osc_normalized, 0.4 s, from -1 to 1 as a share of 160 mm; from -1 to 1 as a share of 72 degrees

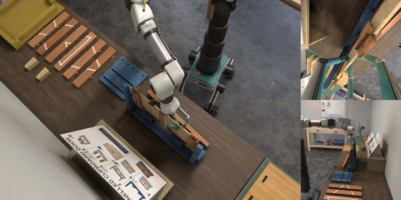R 722 60 1053, 17 37 -91, -96 26 -8, 21, tips 0 -12 201, 17 9 199, -18 8 200. Base. Camera 1042 177 2255, -29 -23 -93, -45 89 -8

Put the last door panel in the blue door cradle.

[-0.003, 0.001, -0.009, 0.000, 0.000, 0.000, 0.93, 0.000, -0.015, 0.003, 0.003, 0.020, 0.000, -0.005, 0.019, 0.001, 0.000, 0.000, 0.000]
